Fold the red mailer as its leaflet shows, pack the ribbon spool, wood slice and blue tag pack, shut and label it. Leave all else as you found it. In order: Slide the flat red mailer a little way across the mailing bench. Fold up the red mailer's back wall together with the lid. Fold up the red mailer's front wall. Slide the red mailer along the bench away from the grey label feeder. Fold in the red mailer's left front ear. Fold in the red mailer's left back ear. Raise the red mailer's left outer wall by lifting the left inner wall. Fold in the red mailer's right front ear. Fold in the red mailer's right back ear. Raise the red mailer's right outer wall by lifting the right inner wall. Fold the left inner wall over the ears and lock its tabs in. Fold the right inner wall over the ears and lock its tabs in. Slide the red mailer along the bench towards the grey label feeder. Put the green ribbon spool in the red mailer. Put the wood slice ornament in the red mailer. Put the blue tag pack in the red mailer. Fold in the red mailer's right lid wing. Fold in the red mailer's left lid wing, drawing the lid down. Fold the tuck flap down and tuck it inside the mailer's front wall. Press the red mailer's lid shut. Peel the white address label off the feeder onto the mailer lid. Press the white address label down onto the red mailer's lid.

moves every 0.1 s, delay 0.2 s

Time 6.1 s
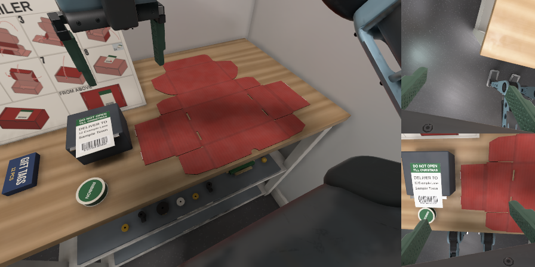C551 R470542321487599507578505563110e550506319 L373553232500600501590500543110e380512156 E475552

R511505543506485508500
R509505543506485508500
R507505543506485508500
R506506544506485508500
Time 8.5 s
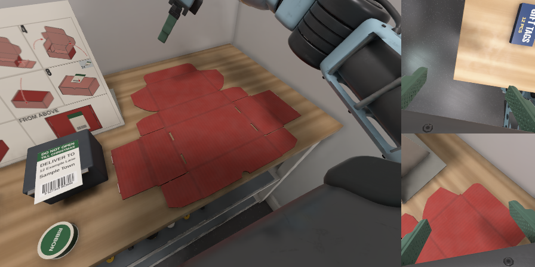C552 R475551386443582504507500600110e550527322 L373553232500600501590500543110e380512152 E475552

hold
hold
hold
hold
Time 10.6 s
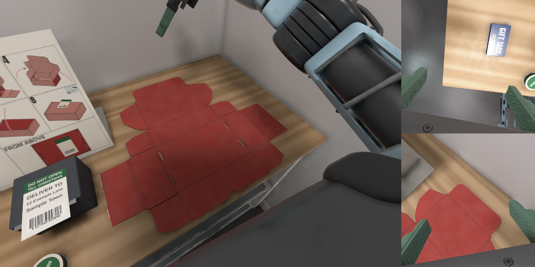C551 R474548388442582504507500600110e545528325 L372551235500600501590500543110e380510159 E475552

R500478500e492476494 L500479500e501477500
R500479501e491474493 L500479500e502476500
R500478501e489471492 L500478500e502476500
R500479500e489471492 L500479500e502477500
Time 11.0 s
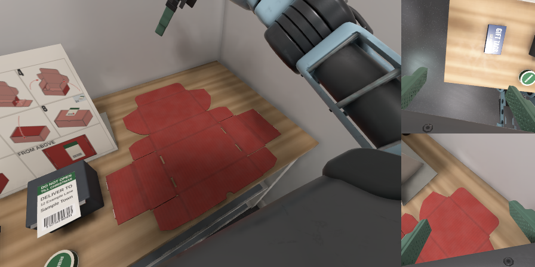C551 R473548390442582505507499600110e541528325 L371551237500600502590500543110e379510160 E475552

R501477502501501500500e487467489 L500480500e501478499
R501473502501501501500e484460486 L500479500e502477499
R500472498501500501500e487461487 L500479500e502477499
R500469495502499500500e494465490 L500479499e502477499
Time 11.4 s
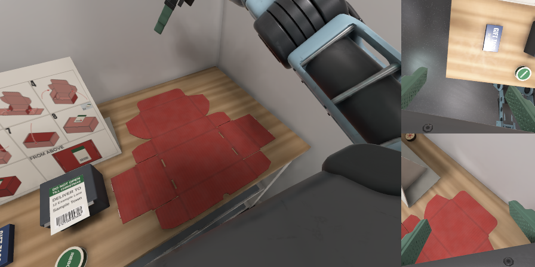C551 R472548393442581505507499600110e535524323 L370551239500600502590500543110e379509163 E475552

R501460495503500500500e500464491 L500477500e502475499
R502452495503500501500e503462491 L500476500e503473499
R502450494504500502500e504462491 L500478499500500501500e503472499
R503444493505500502500e506460490 L500477500e503471499
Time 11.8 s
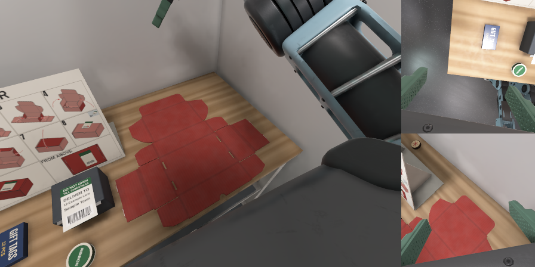C551 R471543394441581508507496600110e531518321 L368552242500600502590499543110e378508165 E475552

R504439492505500502500e506457488 L500477500e503471500
R505439491505500503500e507457487 L500479500e503470500
R504451491505500502500e506462487 L500485500e503472500
R503464494504500502500e504471489 L499491501500500499500e502478501
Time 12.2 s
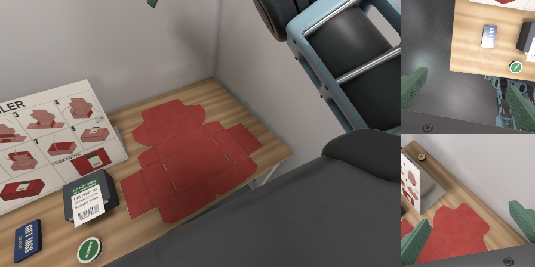C551 R470530396439578513507489599110e530512321 L366553247499600502590500543110e377507169 E475552

R501480496e502485494 L499497501499500499500
Re500497499
R500498500
L500497500
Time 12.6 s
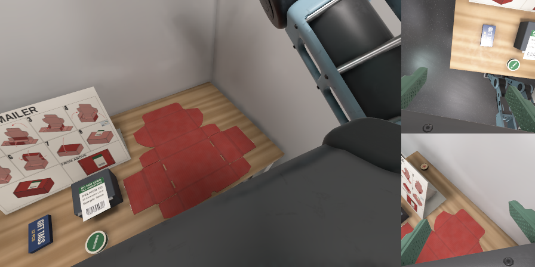C551 R469524398437576517508485599110e529509322 L363559252500600501590500543110e376507175 E475552

hold
hold
hold
R500501501
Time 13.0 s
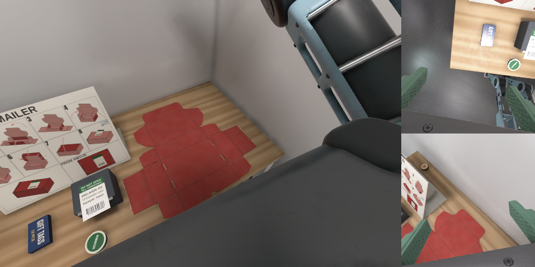C551 R469523398436575517508484598110e529508321 L364558252500600501590500543110e376507175 E475552

R501504501499501499500
R501509502498501499500
R501514503497501499500e505514509
R502520504496502499500e506518510
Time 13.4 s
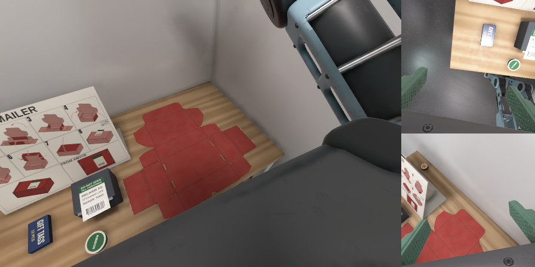C551 R469524398437576517508485599110e530509321 L364558252500600501590500543110e376507175 E475552

R503524504495503499500e506521511
R504527504494503498500e508523511
R506533503494504498500e508531513
R507534503493505498500e509532510
